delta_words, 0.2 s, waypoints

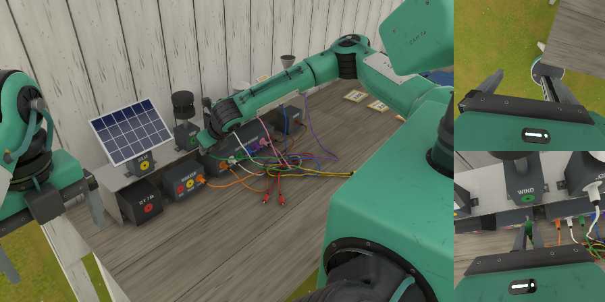R -99 634 926, -38 83 42, 74 0 68, 13. L -244 361 317, -1 100 0, 68 0 73, 110. Base. Camera 814, -3 57 82, 100 5 0

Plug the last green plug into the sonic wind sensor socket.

R right 2 tipaway 0 close 13 L right 0 tipaway 0 B500500500
